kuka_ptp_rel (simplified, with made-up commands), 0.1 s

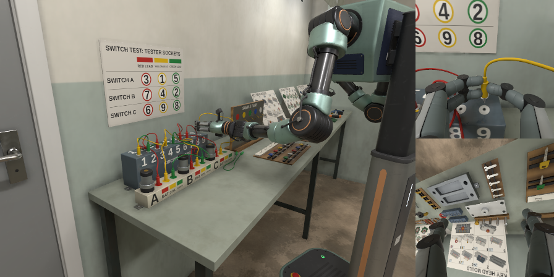R joints -3 11 138 1 -110 -92, 428 -293 223, 42 -15 -89, -6 98 -19, 126, tips 0 -75 146, 12 74 147, -12 74 147. L joints -18 24 98 93 25 20, 536 443 175, 94 35 -2, 35 -94 -3, 5, tips 0 11 129, 12 -10 131, -12 -10 131. Torso joints 822. Base. Camera -403 1020 420, 80 -54 -28, -56 -83 1

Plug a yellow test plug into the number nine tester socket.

L: GRIP(0.0)
L: SET_thumb({thumb_x 0.0, thumb_y -1.0, thumb_z -1.0})
L: SET_index({index_x 0.0, index_y 1.0, index_z 1.0})
